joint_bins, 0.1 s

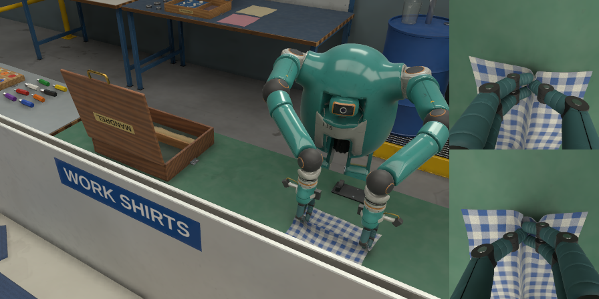R joints 115 23 -108 51 -61 70 53, 600 -18 23, -1 -1 -100, -99 14 1, 0, tips 0 -5 144, 12 5 144, -12 5 146. L joints 105 42 -96 55 -73 75 24, 630 187 23, -2 1 -100, 99 -15 -2, 0, tips 0 15 143, 12 5 143, -12 4 144. Torso joints 441. Base. Camera 1637 168 983, -76 -34 -56, -40 92 -2

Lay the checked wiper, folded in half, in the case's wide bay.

128 128 128 127 128 128 128 0 128 128 128 128 128 128 128 128 128 129 128 128 129 128 128 128 0 128 128 128 128 128 128 128 128 128 128 128 128 128
